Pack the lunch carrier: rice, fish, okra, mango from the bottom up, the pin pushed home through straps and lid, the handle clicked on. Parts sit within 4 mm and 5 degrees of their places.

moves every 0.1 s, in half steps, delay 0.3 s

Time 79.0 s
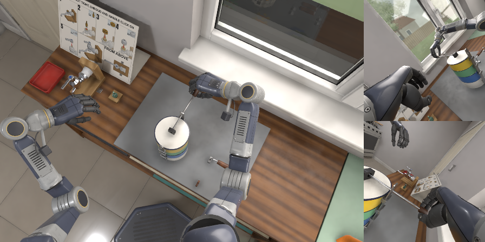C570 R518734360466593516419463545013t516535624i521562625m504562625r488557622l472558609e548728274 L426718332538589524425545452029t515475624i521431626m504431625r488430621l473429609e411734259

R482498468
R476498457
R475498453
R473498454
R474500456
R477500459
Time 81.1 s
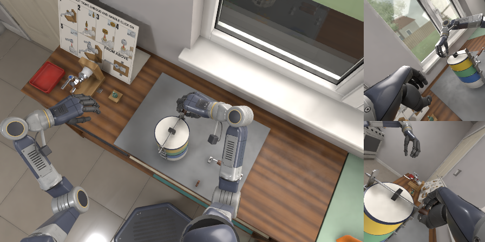C570 R506734341467593516419463545017t515532625i521564626m504564625r488558622l472560609e540739260 L426718332538589524425545452029t515475624i521431626m504431625r488430621l473429609e411734259

hold
hold
R499496498500502500500
R504474499500504500500
R508454500500508500500
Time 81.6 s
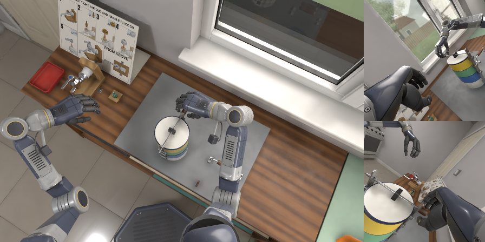C570 R506734341467593516419463545029t515525625i521569625m504569625r488569622l472571609e540739260 L426718332538589524425545452029t515475624i521431626m504431625r488430621l473429609e411734259

R508466498
R503488497e485500511
Re468506512
Re468506510
R501498496500504500500t500497500i500503500m500503500r500503500l500503500e473506506
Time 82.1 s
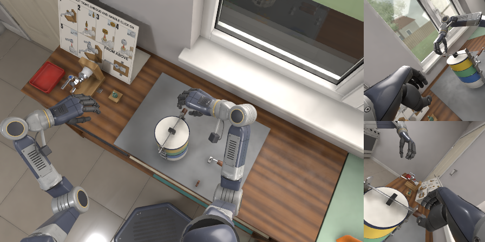C570 R508728341467593518421463549029t515525625i521569625m504569625r488569622l472571609e540738262 L426718332538589524425545452029t515475624i521431626m504431625r488430621l473429609e411734259

R510486484500522500500e477512486
R521474474499542498500
R526474469499550498500
R525484467500552500500
R522496470498552501500
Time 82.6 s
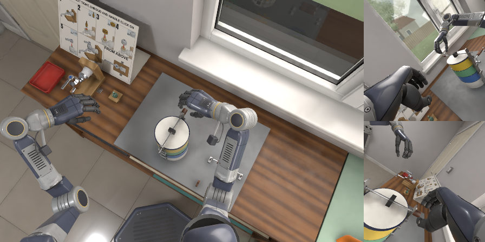C570 R510726339469593521427463558034t515523625i521571626m504572625r488572622l472574609e534740262 L426718333538589524425545452029t515475624i521431626m504431625r488430621l473429609e411734259

R521506473497550499500
R519512473497550499500
R519516473499552498500
R518520471499552498500
R520526471498552501500
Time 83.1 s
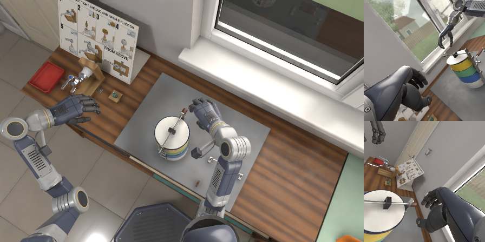C570 R517725332484593532463464586035t515522625i521572626m504572625r488572622l472574609e527745249 L426718332539589524425545452029t515475624i521431626m504431625r488430621l473429609e411734259

R522530470498552501500
R525534471499550498500
R528540468499550498500
R532548463497552499500
R538558455497546499500
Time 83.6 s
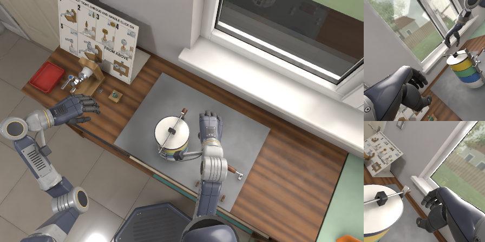C570 R523732325500594535510465593035t515522625i521572626m504572625r488572622l472574609e517747230 L426718332539589524425545452029t515475624i521431626m504431625r488430621l473429609e411734259

R545566450497536499500
R552572446497522499500
R552574444497508499500e476458417
R552574444496500499500e501458422
R550570447497496499500e511462436
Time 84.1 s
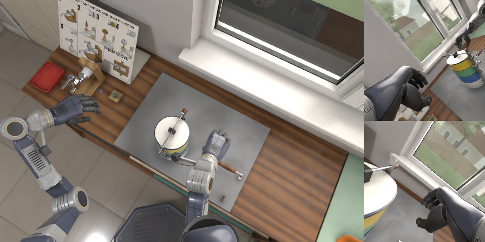C570 R534747313514594530546467583035t515522625i521572626m504572625r488572622l472574609e510743208 L426718332539589524425546452029t515475624i521431626m504431625r488430621l473429609e411734259

R544560453498500501500e508470451
R533544465498506501500e506480471
R517522482499506498500e504490486
R504508492
hold
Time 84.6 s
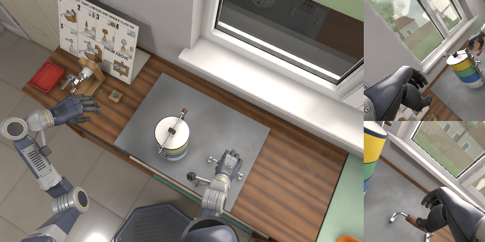C570 R547766299514595527547469583035t515522625i521572626m504572625r488572622l472574609e508732188 L426718332539589524425546452029t515475624i521431626m504431625r488430621l473429609e411734259

hold
R501498497
hold
R501508497
R499522498
R499530498
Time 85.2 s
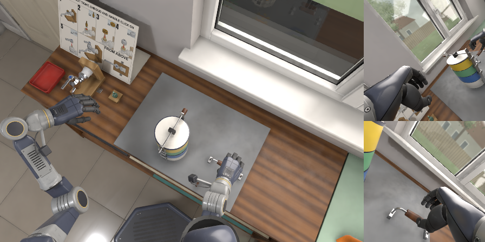C570 R548768298516595527548469582035t515522625i521572626m504572625r488572622l472574609e509730186 L426718332539589524425546452029t515475624i521431626m504431625r488430621l473429609e411734259

R501528497
R501524497
R499520498e504502501
R499514498e506502500
Re504500501
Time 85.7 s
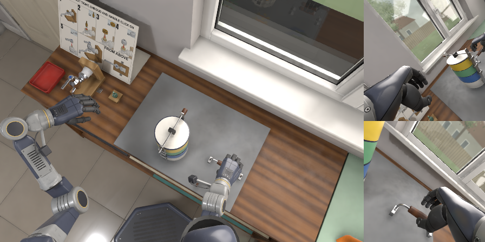C570 R548774298516595527548469582035t515522625i521572626m504572625r488572622l472574609e508730186 L426718332539589524425545452029t515475624i521431626m504431625r488430621l473429609e411734259

hold
hold
Rt500507500i500495500m500495500r500495500l500495500
hold
Rt500506500i500494500m500495500r500495500l501495500
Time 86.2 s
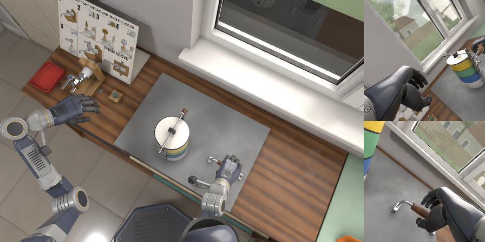C570 R548777298516595527548469582035t515522625i521572626m504572625r488572622l472574609e509730186 L426718332539589524425546452029t515475624i521431626m504431625r488430621l473429609e411734259

Rt500505500i500494500m500495500r500495500l501495500
Rt500505500i500494500m500495500r500495500l500495500
Rt500505500i500494500m500494500r500495500l500495500
Rt500500499i500499500m500497500r500495500l500495500
Rt500508498i500496499m500499499r500495500l500494500
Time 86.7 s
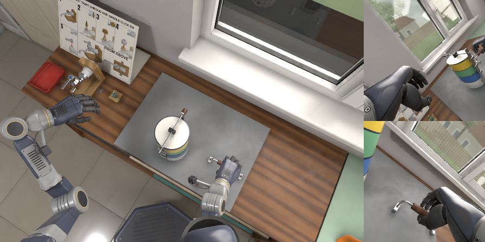C570 R548777298516595527548469582019t515530625i521564626m504565626r488565622l473567609e509730186 L426718332539589524425545452029t515475624i521431626m504431625r488430621l473429609e411734259

Rt501515495i499493497m500498498
Rt502521494i499491497m500496498
R501498497t502519494r500496499
R501492497i500490497
R499484498t501518494r500496498
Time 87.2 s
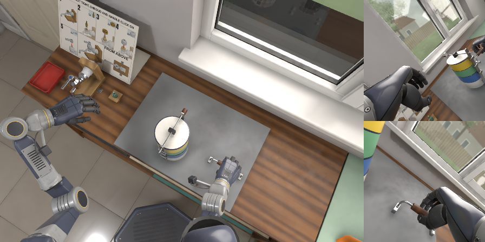C570 R548777298516595527548469582016t515531625i521562626m504563625r488560622l472559609e509730186 L426718332539589524425545452029t515475624i521431626m504431625r488430621l473429609e411734259

R499472498
R499466498t500518494
R499462498
R499470498
hold
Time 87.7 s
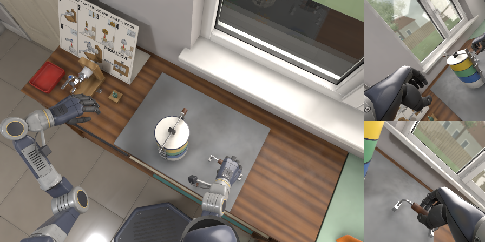C570 R548772298516595527548469582015t516532625i521562626m504562625r487559622l472559609e509730186 L426718332539589524425545452029t515475624i521431626m504431625r488430621l473429609e411734259

hold
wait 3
R502498499t499518494r501498499
hold
R501500497
hold
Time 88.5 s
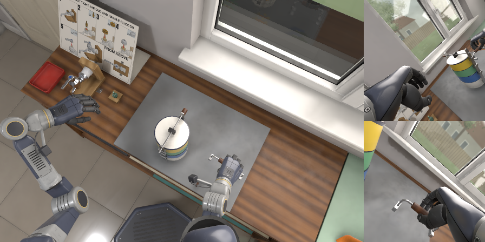C570 R548768298516595527548469582015t516532625i521562626m504562625r487559621l472559609e510730186 L426718332539589524425545452029t515475624i521431626m504431625r488430621l473429609e411734259

hold
R490476503500492500500
R481450506500484500500
R472426511500476500500
R466414513500470500500
